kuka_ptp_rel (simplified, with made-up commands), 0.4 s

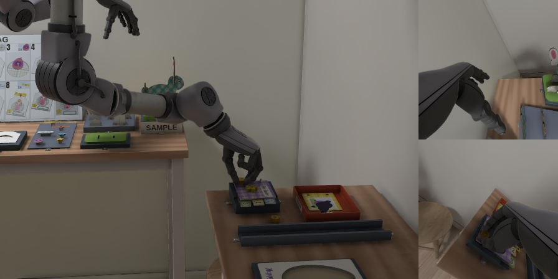R joints -13 1 87 -27 -46 49, 381 -330 49, -1 0 -100, 82 -57 -1, 11, tips 14 36 124, 22 65 125, 5 59 124, -12 42 56, -28 40 51. L joints 23 23 88 24 -74 -1, 592 425 282, 0 0 -100, -100 0 0, 96, tips 15 12 123, 26 -105 124, 5 -106 125, -16 -106 122, -40 -102 103. Torso joints 731. Base. Camera -656 -1325 609, 65 69 -31, 73 -68 0

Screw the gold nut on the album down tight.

R: PTP_REL {A1 10.31, A2 -5.20, A3 -11.46, A4 -13.45, A5 -24.88, A6 40.90}
R: GRIP(0.0)
R: SET_thumb({thumb_x 0.2, thumb_y -2.4, thumb_z 0.9})
R: SET_index({index_x -0.1, index_y 1.4, index_z 0.3})
R: SET_ring({ring_x -0.1, ring_y 1.2, ring_z -0.6})
L: PTP_REL {A1 -0.01, A2 -0.06, A3 0.02, A4 -0.04, A5 -0.01, A6 0.02}
